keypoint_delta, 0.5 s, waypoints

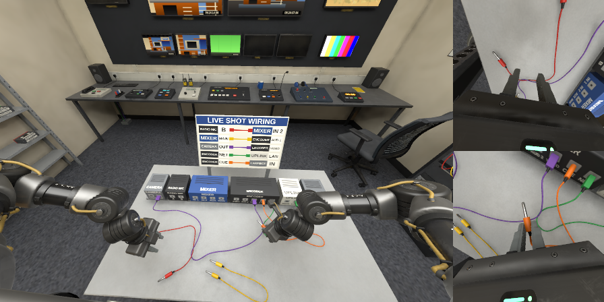R 174 686 260, -24 93 29, 77 0 63, 13. L -272 670 198, 16 98 7, 18 -10 98, 35. Base. Camera 799, 0 67 74, 100 0 0

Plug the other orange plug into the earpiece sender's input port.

R503500499510500508490500492 L502499501500500500500500500 B500500532
